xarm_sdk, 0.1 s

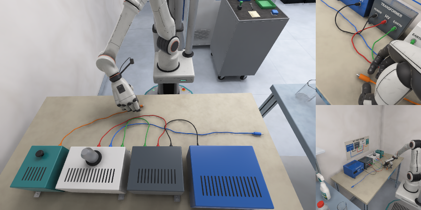R 455 -179 866, -9 23 -97, 93 36 -1, 12, tips 24 43 155, 25 91 157, 9 62 105, -14 57 94, -30 55 85. Base. Camera 955 -2 1564, -58 -7 -81, -3 100 -6
arm.set_servo_cartesian([454.7, -179.1, 866.2, -179.7, -14.4, 111.1])
arm.set_gripper_position(75)
arm.move_thumb(24.1, 42.7, 154.8)
arm.move_index(24.9, 90.5, 157.0)
arm.move_middle(8.7, 61.7, 105.1)
arm.move_ring(-13.8, 57.4, 93.8)
arm.move_little(-30.4, 55.3, 84.6)
base.move(0.0, 0.0, 0.0)

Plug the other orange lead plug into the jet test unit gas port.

arm.set_servo_cartesian([459.3, -173.5, 856.4, -179.9, -9.5, 111.1])
arm.set_gripper_position(76)
arm.move_thumb(24.2, 42.4, 154.8)
arm.move_index(24.8, 90.5, 156.9)
arm.move_middle(8.6, 61.8, 105.3)
arm.move_ring(-13.8, 57.5, 93.2)
arm.move_little(-30.1, 55.3, 84.6)
base.move(0.2, -0.1, 0.0)
